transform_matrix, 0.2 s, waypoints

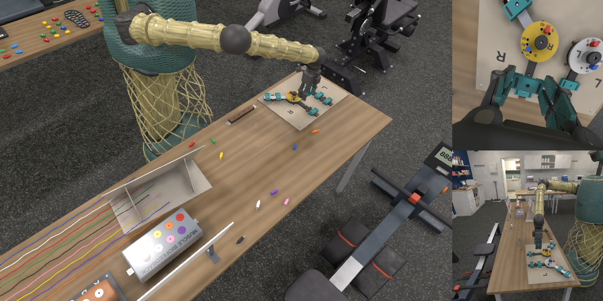R 780 244 110, 0 0 -100, 24 97 0, 55. Base. Camera 1174 -1017 1232, -36 49 -79, 81 59 0
matrix: -0.972 0.237 0.002 0.780 0.237 0.972 -0.001 0.244 -0.002 0.000 -1.000 0.110; gripper: 0.055
base: 0.000 0.000 0.000

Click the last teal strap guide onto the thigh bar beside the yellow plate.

matrix: -0.971 0.237 0.001 0.780 0.237 0.971 0.003 0.242 0.000 0.003 -1.000 0.111; gripper: 0.045
base: 0.000 0.000 0.014
